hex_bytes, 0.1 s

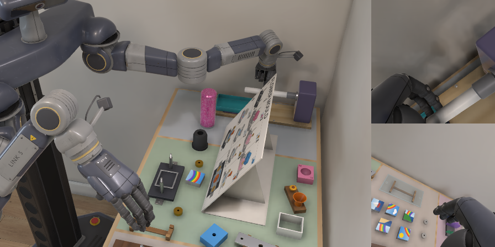R -120 654 545, 0 100 0, 89 0 -46, 96, tips 15 -12 123, 21 106 124, 4 106 125, -13 107 122, -28 104 102. L 313 896 1309, -7 97 -25, -24 -26 -94, 14, tips 14 -31 124, 25 -60 125, 6 -60 125, -10 -43 56, -22 -41 51. Base. Camera 1001, 0 63 78, 100 0 0

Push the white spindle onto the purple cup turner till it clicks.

7FE7FA7FE7FC7FB80000080080080080080080080080080080080080080080080082880A7FF800800800FFE800800800800800800800800800800800800800800800800800800
